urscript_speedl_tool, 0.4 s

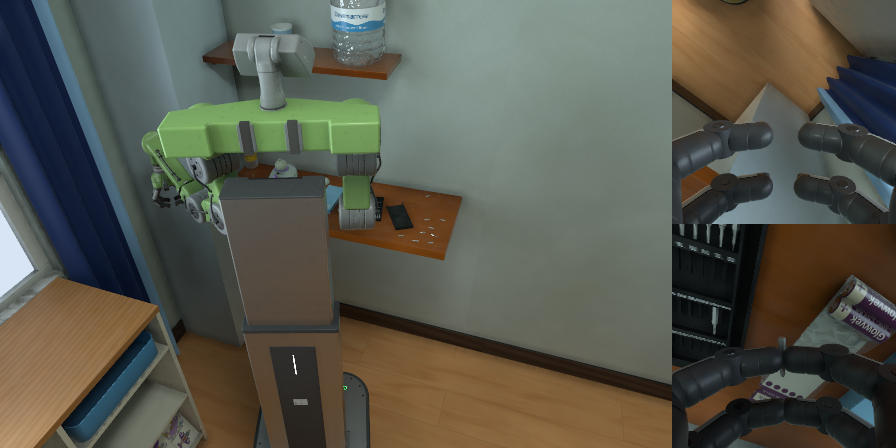R 39 1127 1638, 3 97 26, -99 7 -15, 0, tips 18 -7 130, 18 6 131, -18 5 130, -18 -6 130. L -648 1023 1483, 0 100 1, -95 0 -31, 14, tips 18 15 131, 18 -14 130, -18 -14 130, -18 15 130. Base. Camera 2093, -3 61 79, 100 4 0

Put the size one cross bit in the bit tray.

speedl(in_tool([0.025, -0.167, 0.045, 0.03, -0.19, 0.64]), a=5) # right
rq_move(255) # right
set_thumb([0.000, 0.000, 0.000]) # right
set_index([0.000, 0.000, 0.000]) # right
set_middle([0.000, 0.000, 0.000]) # right
set_ring([0.000, 0.000, 0.000]) # right
speedl(in_tool([0.001, -0.001, -0.001, 0.00, 0.00, 0.00]), a=5) # left
rq_move(227) # left
set_thumb([0.000, 0.000, 0.000]) # left
set_index([0.000, 0.000, 0.000]) # left
set_middle([0.000, 0.000, 0.000]) # left
set_ring([0.000, 0.000, 0.000]) # left
set_base([0.000, 0.000, 0.000])
